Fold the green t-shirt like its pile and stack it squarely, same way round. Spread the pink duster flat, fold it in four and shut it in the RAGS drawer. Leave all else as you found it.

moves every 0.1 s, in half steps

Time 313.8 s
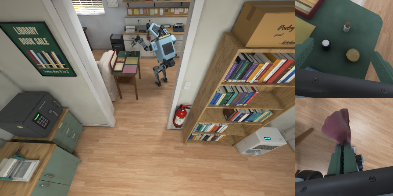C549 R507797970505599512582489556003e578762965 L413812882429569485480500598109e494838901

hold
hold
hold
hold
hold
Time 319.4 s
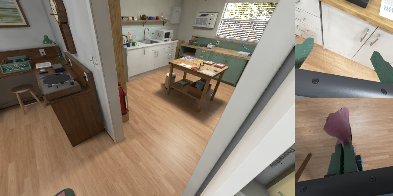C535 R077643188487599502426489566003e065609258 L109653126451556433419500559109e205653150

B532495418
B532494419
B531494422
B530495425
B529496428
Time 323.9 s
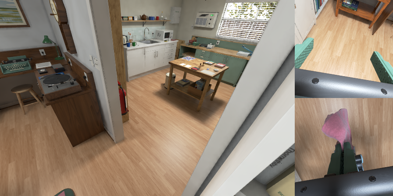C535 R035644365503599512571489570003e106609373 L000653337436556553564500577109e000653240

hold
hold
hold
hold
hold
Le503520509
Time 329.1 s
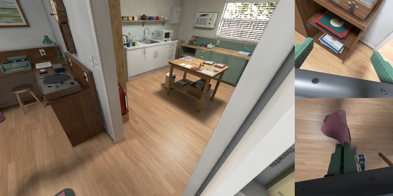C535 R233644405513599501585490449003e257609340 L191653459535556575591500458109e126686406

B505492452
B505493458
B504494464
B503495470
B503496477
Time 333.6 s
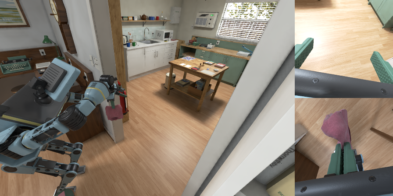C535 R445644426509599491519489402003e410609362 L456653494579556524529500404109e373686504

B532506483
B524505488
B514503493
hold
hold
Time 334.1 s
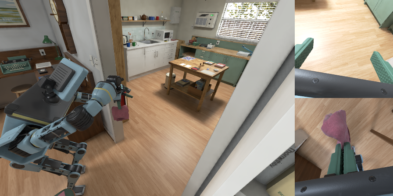C535 R454644425508599491516489402003e419609362 L467653492580556522526500403109e388686505

hold
hold
hold
hold
hold
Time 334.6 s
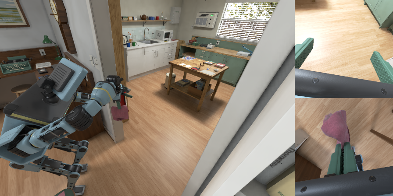C535 R453643424509599491516489402003e418609362 L467653492580556522526500403109e387686505

hold
hold
hold
hold
B504500500
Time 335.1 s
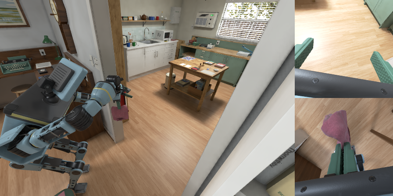C535 R453643425509599491516489402003e419609362 L467653492580556522526500403109e387686505

B512501499
B524503497
B536504495
B545505495
B553506494
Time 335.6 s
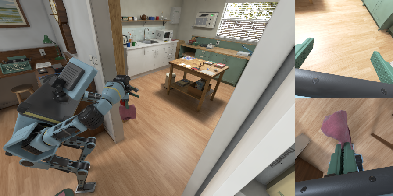C535 R470643427509599491515489402003e432609365 L485653495580556521525500403109e403686508

B559507493
B563507493
B564507493
B564506493
B562506493
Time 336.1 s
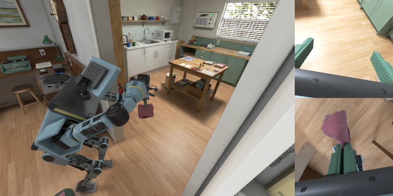C535 R505643432508599490512489401003e464609371 L522653499581556518522500402109e439686515

B557506493
B550506494
B542505495
B532504496
B521502497
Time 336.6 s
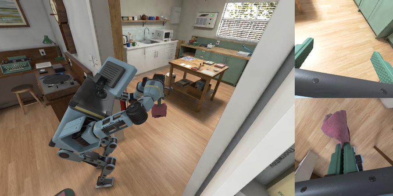C535 R529644435508599490510489401003e489609375 L547653502581556517520500402109e467686519

B510501499
B506500501
B512500503
B525500505
B537500507
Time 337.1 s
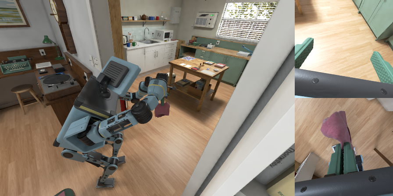C535 R536643437509599490511489401003e497609376 L553652504581556518521500402109e474686521

B547500509
B555500510
B561500512
B564501513
B564501513
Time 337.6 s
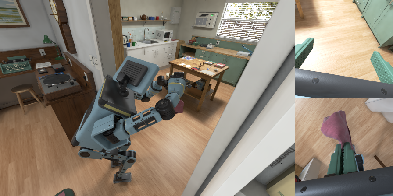C535 R568644447509599491515489402003e529609384 L582653515580556521525500403109e500686528

B563500512
B559500511
B555500511
B547501510
B538501508
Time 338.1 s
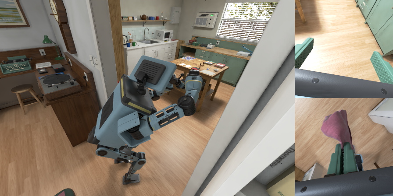C535 R597644459509599491519489402003e562609394 L609653527579556524529500404109e526686536

B527500505
B515499503
B506500502
B507500503
B517501508
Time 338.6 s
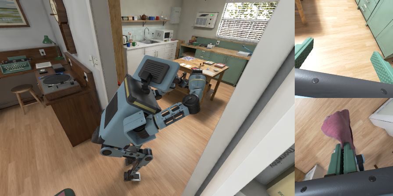C535 R603643462510599491521489403003e571609397 L613652530579555526531500405109e534686539

B529501513
B540501517
B549501521
B555502525
B560503527
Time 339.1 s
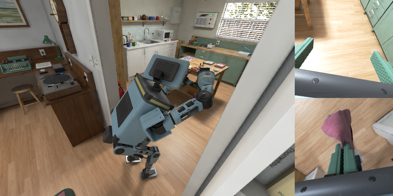C535 R625643479510599492528489405003e595609411 L630653548577556532538500408109e548686550

B564503529
B566503529
B567503530
B565503529
B561503528
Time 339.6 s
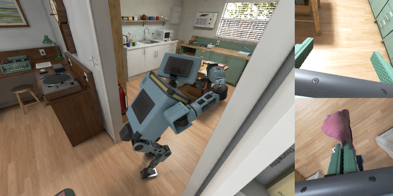C535 R654644507510599493539489408003e632609436 L652653576573556540548500412109e569686569

B556502525
B549502522
B541501519
B532501515
B521501509
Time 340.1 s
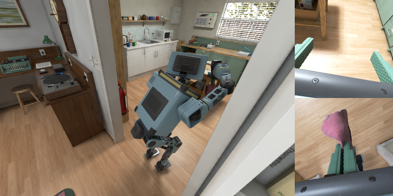C535 R671644527511599494545489411003e656609456 L664653596570556545554500416109e583686583

B510500504
B506499502
B511499502
B523498503
B536497504
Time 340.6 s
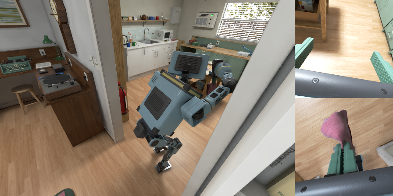C535 R677643531512599494546489412003e663609460 L669652600569555546555500417109e588686587

B546496506
B554495507
B559495508
B563495508
B564495508
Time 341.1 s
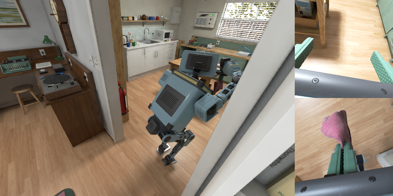C535 R705643548511599494549489413003e690609475 L695653616568556548558500418109e612686600

B564495509
B561495508
B556495507
B548496506
B539496506
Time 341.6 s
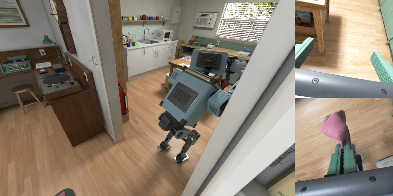C535 R731644565511599494551489415003e720609492 L719653633566556550560500420109e638686614

B528497504
B517499502
B507499501
B504497502
B507492504
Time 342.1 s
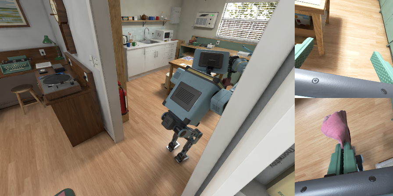C535 R736643568512599495552489415003e728609497 L724652636566556550561500420109e645686618

B513486507
B519481509
B524477511
B528473513
B531469515
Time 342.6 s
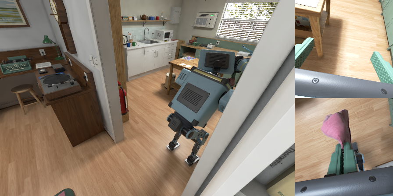C535 R750643569512599495555489417003e743609498 L735653637564556553564500423109e656686616

B533467517
B534466518
B536465518
B536464517
B534465517
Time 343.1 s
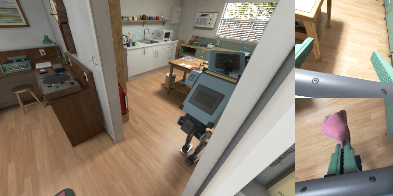C535 R772644572512599496561489421003e769609501 L752653638560556557569500427109e674686613

B532467517
B530471515
B527474513
B523477511
B518482509
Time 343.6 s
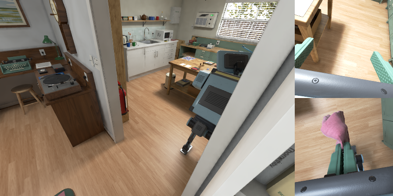C535 R789644576512599496565489424003e790609504 L766653641557556560573500431109e689686611

B513487507
B508492504
hold
hold
hold
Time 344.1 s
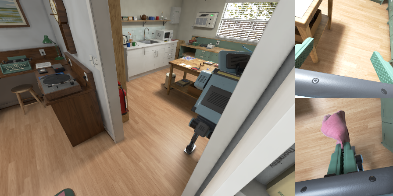C535 R792643577512599497565489425003e795609505 L768653641557556561573500432109e693686611

hold
hold
hold
hold
hold
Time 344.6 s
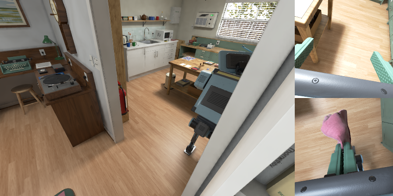C535 R792643577512599497565489425003e795609505 L768653641557556561573500432109e693686611

hold
hold
hold
hold
hold
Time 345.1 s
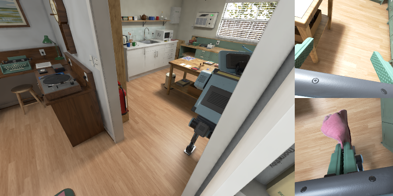C535 R792643577512599497565489425003e795609505 L768653641557556561573500432109e693686611

hold
hold
B501500500
B506499500
B514498500
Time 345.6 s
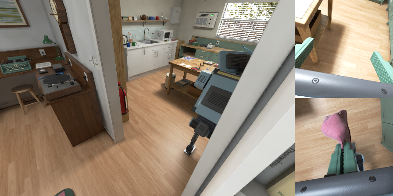C535 R793643577513599497565489425003e796609506 L769652642557556561573500432109e694686611

B523496500
B530495500
B536494500
B542492500
B549491500
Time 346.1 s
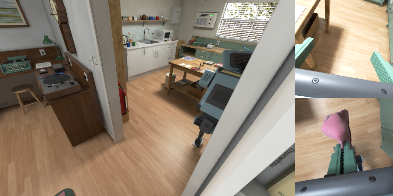C535 R809643588513599497565489425003e811609515 L785652652557556561573500432109e709686620

B554491500
B558490500
B562489500
B565489501
B567488501
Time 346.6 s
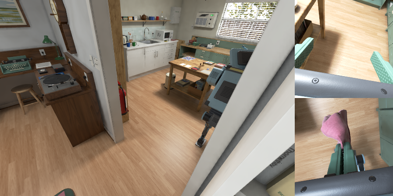C535 R839643606512599497565489425003e839609532 L814653670556556561573500432109e737686638

B569488500
B570488500
B569488500
B569488500
B566488500
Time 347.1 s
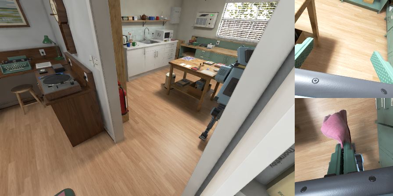C535 R872644626512599497565489425003e872609553 L848653691556556561573500432109e770686658

B564489500
B561489500
B557490500
B552491500
B546492500
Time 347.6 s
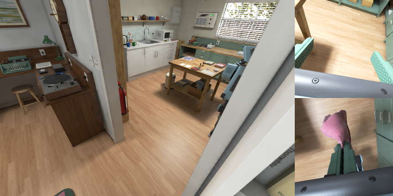C535 R899644643512599497565489425003e900609570 L875653708556556561573500432109e798686675

B541493500
B534494500
B527495500
B520496501
B513498500
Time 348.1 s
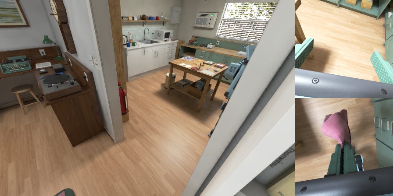C535 R913644651512599497566489425003e916609580 L888653716556556561573500432109e813686684

hold
B503500500
B506500501
B511500500
B516500500
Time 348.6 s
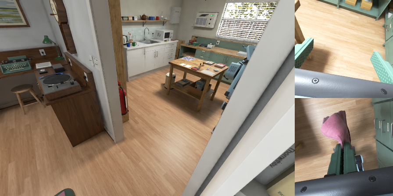C535 R915643654512599497566489425003e918609582 L891653718556556561573500432109e816686687

B521500500
B525500500
B529500500
B534500500
B538500500
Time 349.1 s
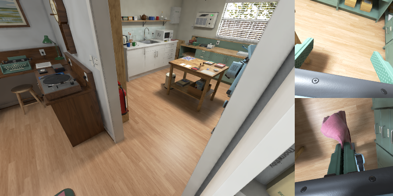C535 R927643664512599497566489425003e929609592 L903653729556556561573500432109e827686697

B541500500
B545500500
B549500500
B552500500
B555500501
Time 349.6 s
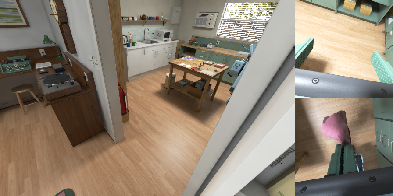C535 R947643682512599497566489425003e948609608 L923653746556556561573500432109e846686713

B559500501
B562500500
B565500500
B567500500
B569500500
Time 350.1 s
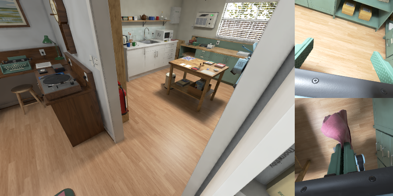C535 R973643705512599497566489425003e974609632 L949653770556556561573500432109e872686736

B570500500
B572500500
B572500500
B573500501
B574500501
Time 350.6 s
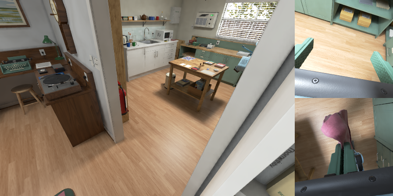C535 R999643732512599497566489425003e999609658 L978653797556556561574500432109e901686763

B574500500
B574500500
B574500500
B573500500
B573500500
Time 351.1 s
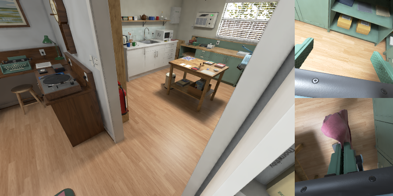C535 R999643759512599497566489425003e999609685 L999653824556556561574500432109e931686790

B572500500
B571500500
B568500501
B566500501
B563500500
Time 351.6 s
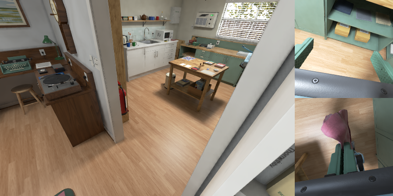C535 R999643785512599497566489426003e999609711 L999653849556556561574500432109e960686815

B561500500
B559500500
B555500500
B552500500
B548500500
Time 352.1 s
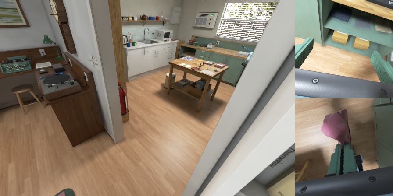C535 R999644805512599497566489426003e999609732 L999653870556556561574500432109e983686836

B545500500
B541500500
B537500500
B533500500
B528500500
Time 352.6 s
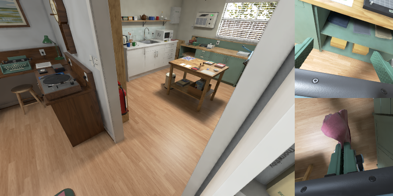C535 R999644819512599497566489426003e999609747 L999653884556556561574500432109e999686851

B524500500
B520500501
B515500501
B510500500
B505500499
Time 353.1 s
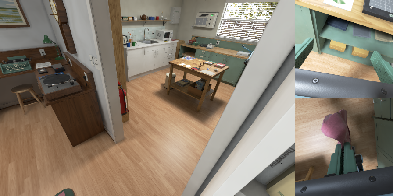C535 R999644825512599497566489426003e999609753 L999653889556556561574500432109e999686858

B503500502
B508499510
B517498521
B526498532
B535498542
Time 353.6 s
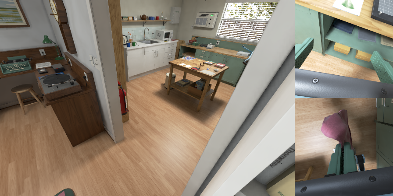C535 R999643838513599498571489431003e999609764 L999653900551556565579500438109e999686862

B544498552
B550497561
B554497567
B559497572
B562498575
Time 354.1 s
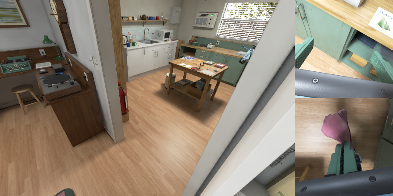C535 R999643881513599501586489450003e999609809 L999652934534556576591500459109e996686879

B563498577
B563498577
B561498575
B558498572
B553498565
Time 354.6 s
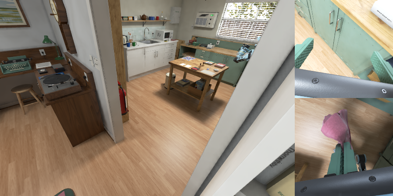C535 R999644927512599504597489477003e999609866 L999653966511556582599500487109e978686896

B548498559
B541498551
B533498541
B525498531
B516498520
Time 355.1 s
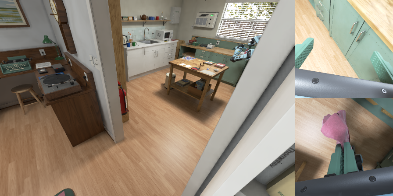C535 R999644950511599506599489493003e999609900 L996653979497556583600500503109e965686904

B507499509
B505500506
B512500514
B523499527
B533499540
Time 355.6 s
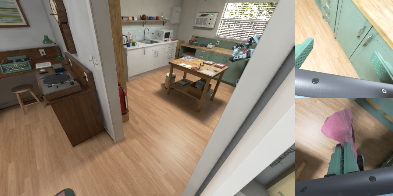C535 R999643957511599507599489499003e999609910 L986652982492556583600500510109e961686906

B542500550
B549501558
B556501566
B560501572
B563502575
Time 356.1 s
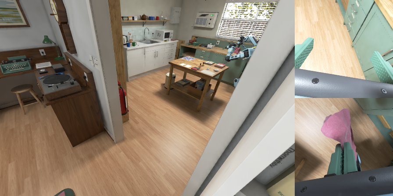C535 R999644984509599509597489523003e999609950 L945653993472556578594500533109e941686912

B564502577
B564502577
B562502575
B559502571
B554501565
